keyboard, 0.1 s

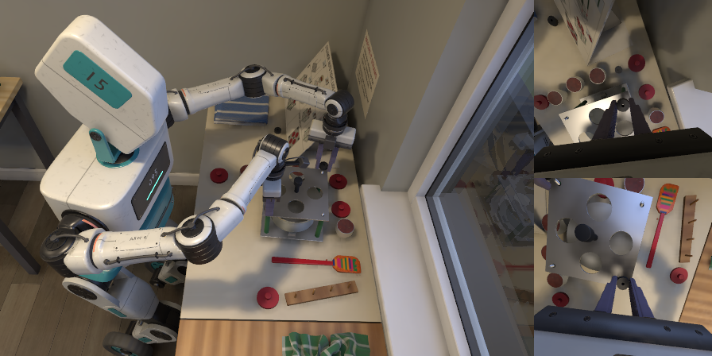R 54 1016 696, 0 100 0, 1 0 -100, 27. L 229 994 847, -1 100 0, 97 1 -25, 27. Base. Camera 1172, 4 78 62, 100 -5 0

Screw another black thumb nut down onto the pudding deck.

R> x26 L> f2 x27
